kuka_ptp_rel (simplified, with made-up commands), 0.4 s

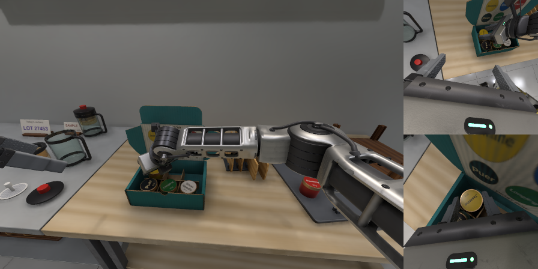R joints 88 3 -95 80 -119 57 50, 533 134 65, 49 37 -79, 60 -80 0, 51. L joints 25 76 13 130 -85 89 13, 380 294 237, 55 -32 -77, -50 -86 0, 110. Torso joints 318. Base. Camera 131 -5 417, 87 -5 -49, -5 -100 0

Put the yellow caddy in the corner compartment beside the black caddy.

R: PTP_REL {A1 -0.45, A2 -0.10, A3 -0.25, A4 -0.23, A5 -0.40, A6 -0.32, A7 0.12}
R: GRIP(65.7)
